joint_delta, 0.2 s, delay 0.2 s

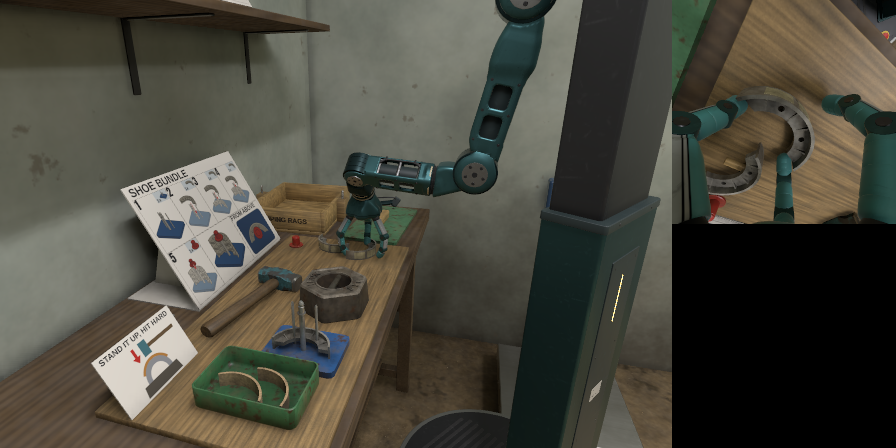R joints -33 4 91 -40 -90 -98, 393 118 31, -1 0 -100, -62 78 0, 85, tips 0 -50 153, 45 26 153, -43 25 153. Torso joints 781. Base. Camera -413 839 501, 74 -58 -35, -62 -79 -2

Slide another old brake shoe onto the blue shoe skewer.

R500500500500500500483t500504500i483490503m503498500 B500500500
